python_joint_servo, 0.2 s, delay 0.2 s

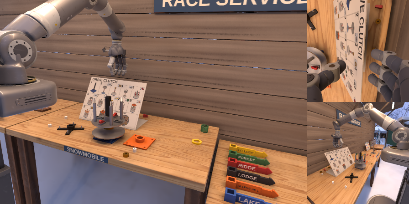R joints 2 48 23 66 -41 83 -11, 733 130 313, -1 2 -100, 99 13 -1, 49, tips 0 -37 176, 30 35 178, 0 35 178, -30 35 178. Torso joints 874. Base. Camera -292 -740 496, 84 48 -27, 50 -86 5
arm.servo_j([0.038, 0.837, 0.405, 1.147, -0.713, 1.444, -0.200])
arm.gripper.move(0.049)
arm.move_thumb(0.000, -0.037, 0.176)
arm.move_index(0.030, 0.035, 0.178)
arm.move_middle(0.000, 0.035, 0.178)
arm.move_ring(-0.030, 0.035, 0.178)
torso.move(0.874)
base.move(0.000, 0.000, 0.000)

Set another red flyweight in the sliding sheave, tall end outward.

arm.servo_j([0.027, 0.859, 0.393, 1.140, -0.728, 1.425, -0.201])
arm.move_index(0.030, 0.036, 0.178)
arm.move_middle(0.000, 0.036, 0.178)
arm.move_ring(-0.030, 0.036, 0.178)
